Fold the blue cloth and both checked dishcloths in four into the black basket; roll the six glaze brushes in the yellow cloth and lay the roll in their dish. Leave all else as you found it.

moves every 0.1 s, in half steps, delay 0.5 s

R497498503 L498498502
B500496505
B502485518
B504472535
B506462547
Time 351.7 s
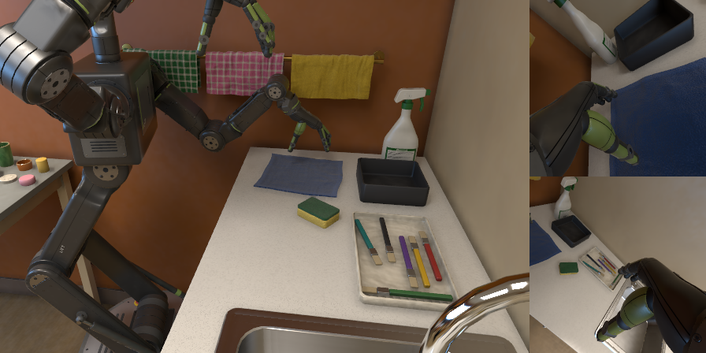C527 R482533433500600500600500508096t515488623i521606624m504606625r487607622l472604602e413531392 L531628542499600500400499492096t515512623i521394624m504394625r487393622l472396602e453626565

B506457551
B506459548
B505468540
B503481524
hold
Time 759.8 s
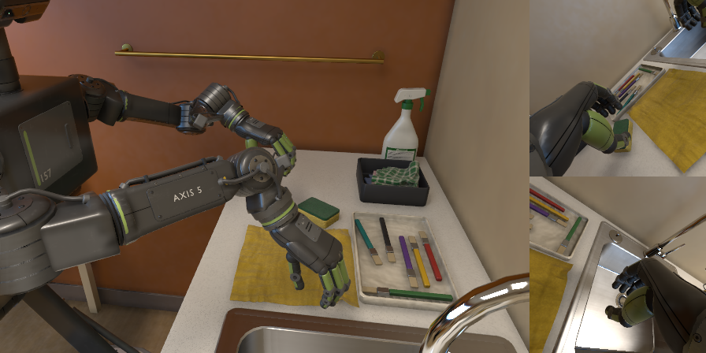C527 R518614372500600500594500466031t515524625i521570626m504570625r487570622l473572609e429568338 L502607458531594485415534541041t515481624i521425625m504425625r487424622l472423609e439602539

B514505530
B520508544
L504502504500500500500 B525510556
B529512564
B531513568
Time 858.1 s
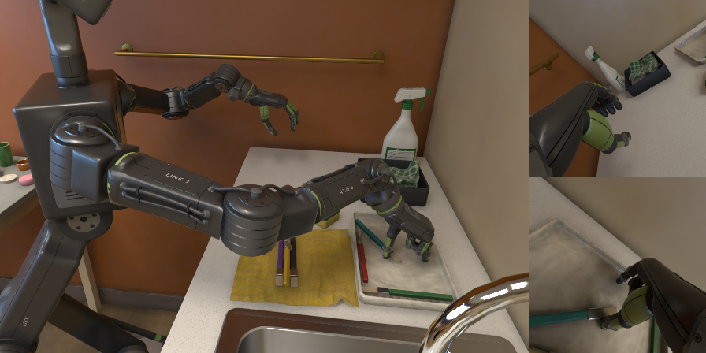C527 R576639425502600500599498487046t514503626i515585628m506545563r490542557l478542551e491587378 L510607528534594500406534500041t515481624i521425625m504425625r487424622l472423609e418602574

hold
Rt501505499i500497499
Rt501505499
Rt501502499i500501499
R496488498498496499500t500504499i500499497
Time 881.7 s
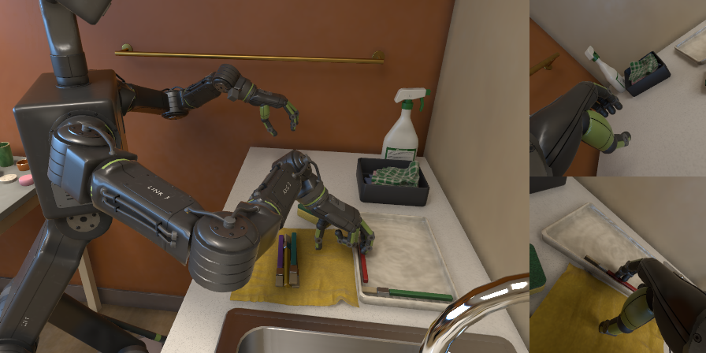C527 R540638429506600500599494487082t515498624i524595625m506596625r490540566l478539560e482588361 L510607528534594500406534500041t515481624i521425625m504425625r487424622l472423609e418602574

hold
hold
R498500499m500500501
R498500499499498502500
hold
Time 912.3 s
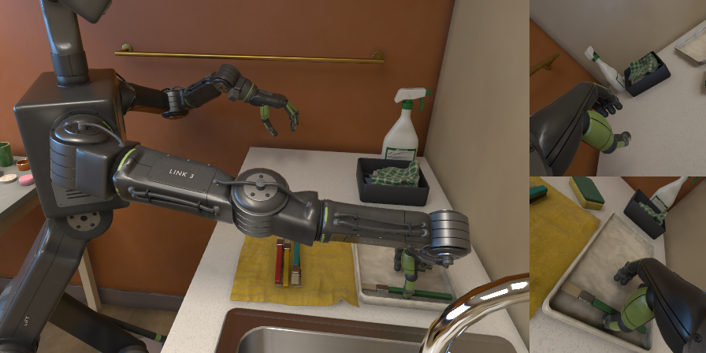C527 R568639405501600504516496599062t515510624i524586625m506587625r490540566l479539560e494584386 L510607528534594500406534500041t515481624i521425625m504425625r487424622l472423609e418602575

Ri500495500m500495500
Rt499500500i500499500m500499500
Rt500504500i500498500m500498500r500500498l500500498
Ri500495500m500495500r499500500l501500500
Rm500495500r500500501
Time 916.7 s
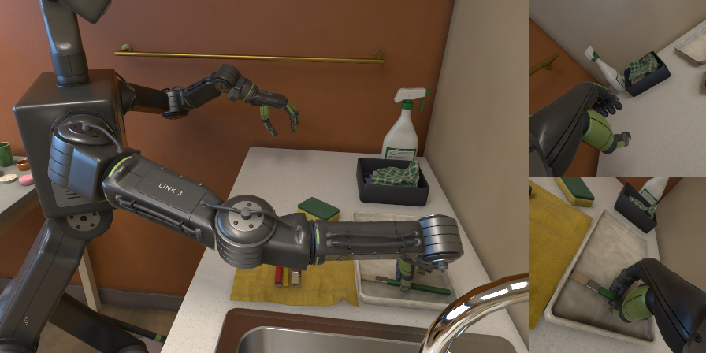C527 R568639404502600506528493596011t515534624i524560626m506560625r490540566l479539559e489589374 L510607528534594500406534500041t515481624i521425625m504425625r487424622l472423609e418602574

R497498501r500500497l500500498
Rr500500497l500500498
hold
R496500500
Rt500505498r500501499l500501499
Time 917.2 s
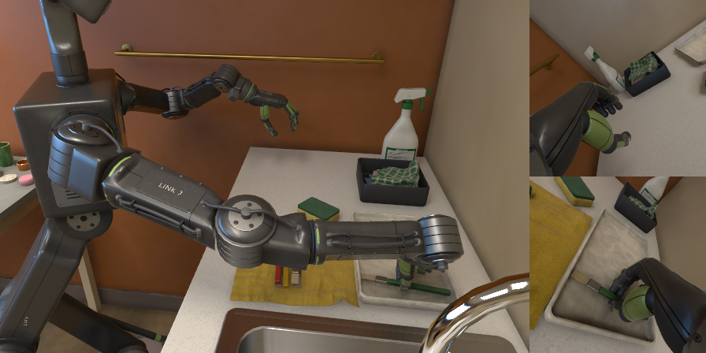C527 R568639404502600506528494596008t515536624i523559625m506559624r490540562l479539556e489589374 L510607528534594500406534500041t515481624i521425625m504425625r487424622l472423609e418602574

hold
hold
R497492501t500505499i500497499r499501499l500501499
R497488501
R497484501
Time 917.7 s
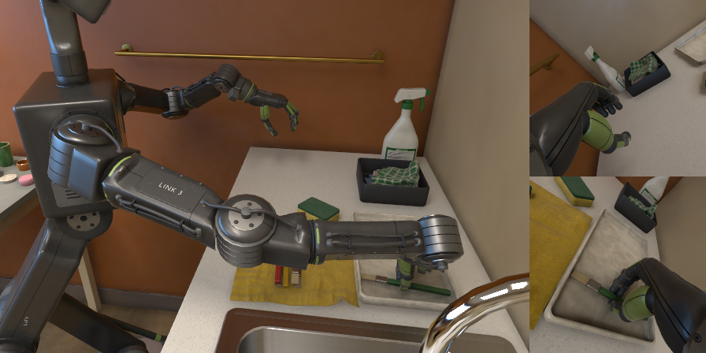C527 R568639404502600506528494596008t515536624i523559625m506559624r491540559l479540553e489589374 L510607528534594500406534500041t515481624i521425625m504425625r487424622l472423609e418602574

R496484500r500502499
R496484500
R496484503
hold
R497494501
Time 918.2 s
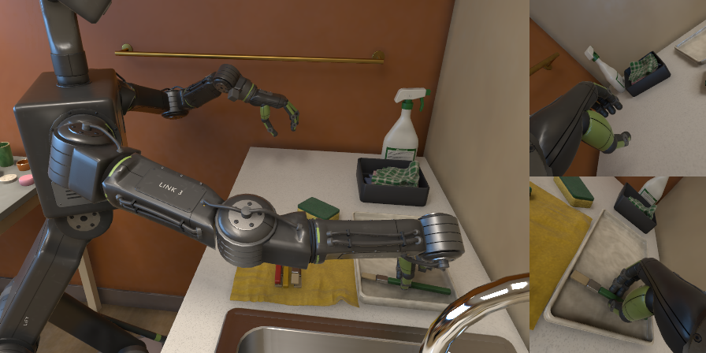C527 R568638404502600506528494596008t515535624i524559625m506559624r490541557l478542552e489589374 L510607528534594500406534500041t515481624i521425625m504425625r487424622l472423609e418602574

hold
hold
hold
hold
R495496502
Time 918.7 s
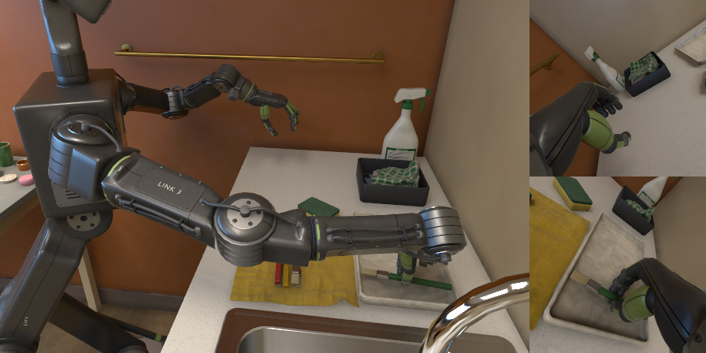C527 R568636404502600506528494596008t515535624i524559625m506559624r490543556l478542552e489588373 L510607528534594500406534500041t515481624i521425625m504425625r487424622l472423609e418602574

hold
R495498502
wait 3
R491482505500506500500
R488472507498510499500
R485478508498514499500
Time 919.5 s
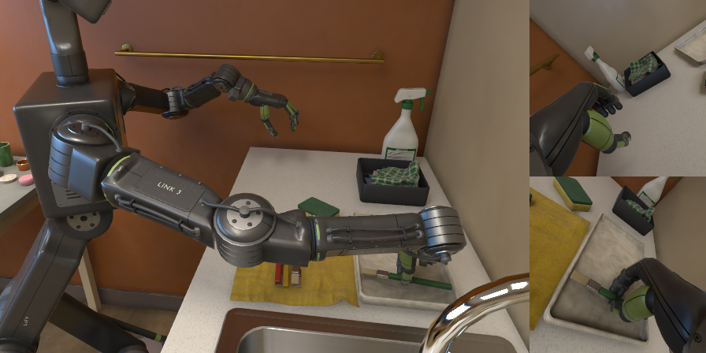C527 R568636404502600506528494596008t515535624i524559625m506559624r490543556l478542552e489588373 L510607528534594500406534500041t515481624i521425625m504425625r487424622l472423609e418602575

R484490510500520500500
R482494509500522500500
R481496511500520500500
R481496511500520500500
R481494511502520501500
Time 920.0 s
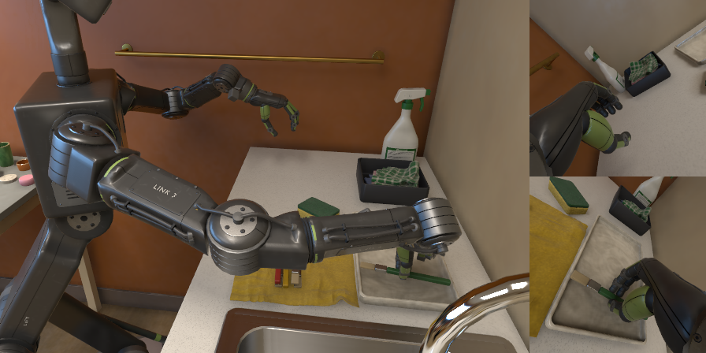C527 R566632405502600505532494594008t515535624i524559625m506559624r490543556l478542552e487588369 L510607528534594500406534500041t515481624i521425625m504425625r487424622l472423609e418602575

R481494513500520500500
R481496513500520500500
R480496510500520500500
R480498510500520500500t501506498i500498500
R479498512500520500500
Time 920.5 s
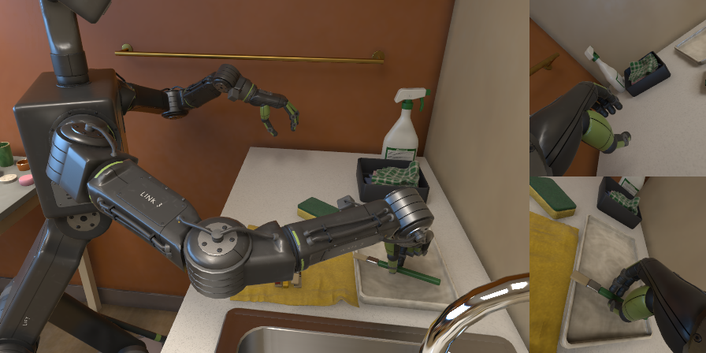C527 R562632408503600505550494586008t515535624i524559625m506559624r490543556l478542552e481590359 L510607528534594500406534500041t515481624i521425625m504425625r487424622l472423609e418602575

R479496512500520500500e488486483
R479496512500520500500e489488486
R478496509500520500500
R475496510500520500500
R475498510500522500500
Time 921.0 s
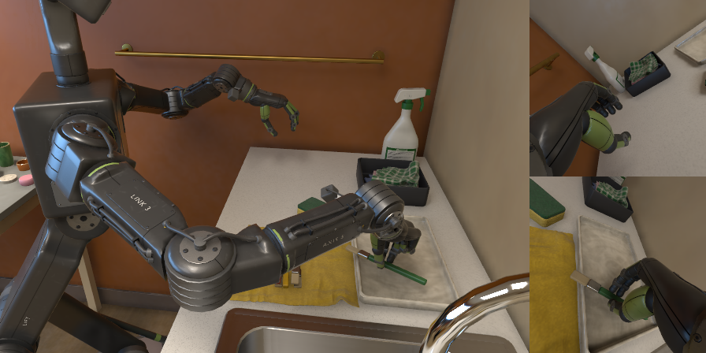C527 R557632411504600505566494575008t515536624i524559625m506559624r490543556l478542552e476589353 L510607528534594500406534500041t515481624i521425625m504425625r487424622l472423609e418602574

R474496512500522500500
R474496512500520500500
R472498511500520500500
R470498512500520500500
R470498512500520500500
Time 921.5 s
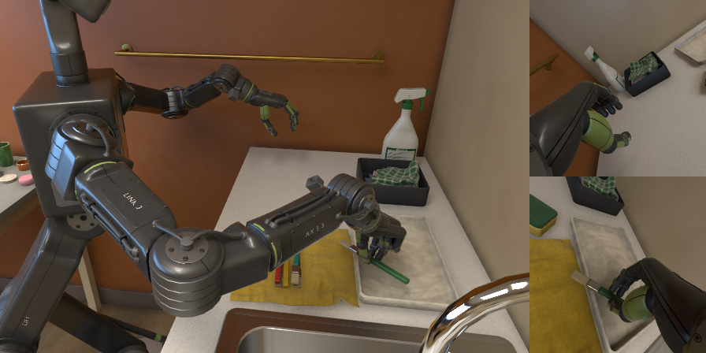C527 R552631414505600504579494561008t516536623i524559625m506559624r490543556l478542552e472587348 L510607528534594500406534500041t515481624i521425625m504425625r487424622l472423609e418602574

R468498511500520500500
R468498511498520499500
R465498512500522500500
R465498512500522500500
R466498510500520500500
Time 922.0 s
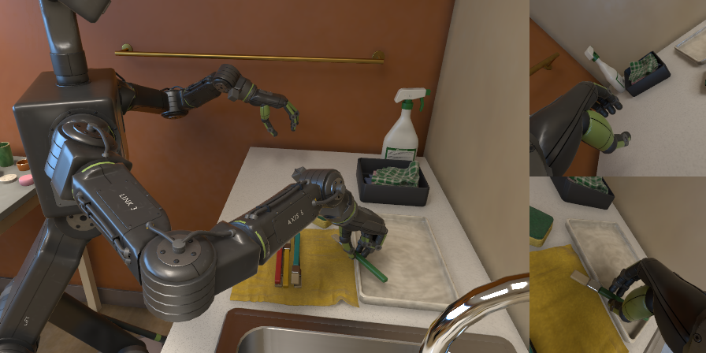C527 R544631417505600503590494544008t516536623i524559625m506559624r490543556l478542552e470586346 L510607528534594500406534500041t515481624i521425625m504425625r487424622l472423609e418602574

R466498510499520502500
R466498510499520502500
R466498510500520500500
R464498510500518500500
R465498508500514500500
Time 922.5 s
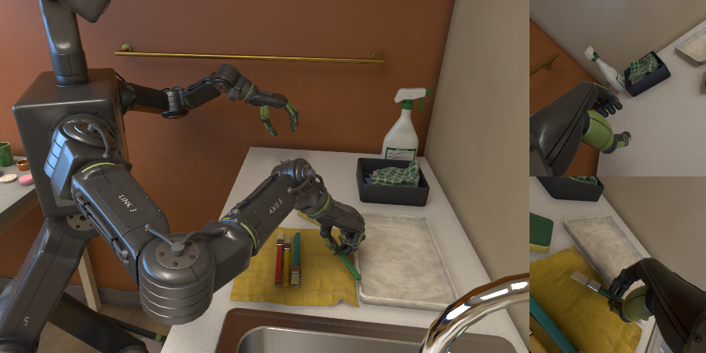C527 R536632420506600502597493525008t516536623i524559625m506559624r490543556l478542552e469587346 L510607528534594500406534500041t515481624i521425625m504425625r487424622l472423609e418602574

R465500508500512500500
R463500507500512500500
R463498507499510502500
R463498507497510501500e511500510
R463500507498510499500
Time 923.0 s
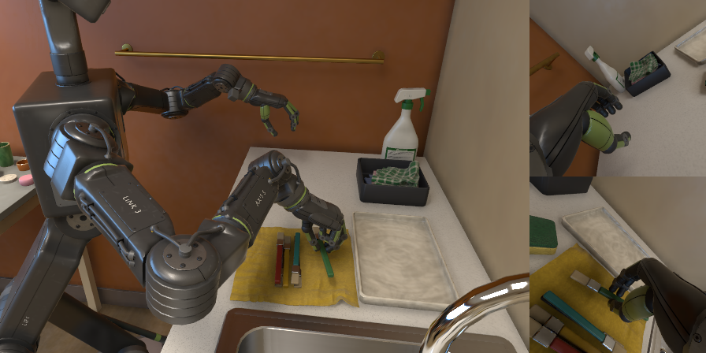C527 R527632422506600501600494507008t516536623i524559625m506559624r490543556l478542552e471589347 L510607528534594500406534500041t515481624i521425625m504425625r487424622l472423609e418602574

R464500505500510500500
R464500505500510500500
R466506506
R469512505i499496499
R481508502
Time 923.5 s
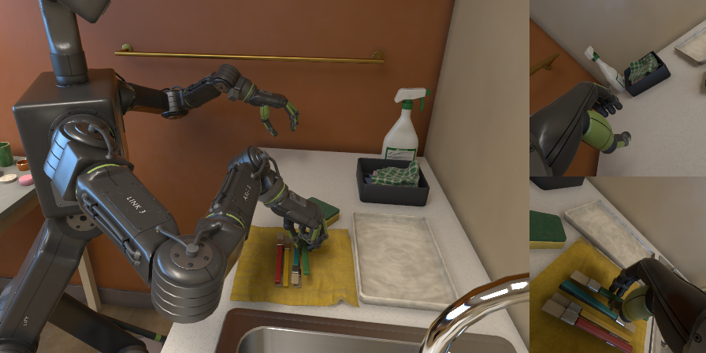C527 R517632424506600499600494497008t516536623i524559625m506559624r490543556l478542552e472590349 L510607528534594500406534500041t515481624i521425625m504425625r487424622l472423609e418602574

hold
hold
hold
hold
R498498499
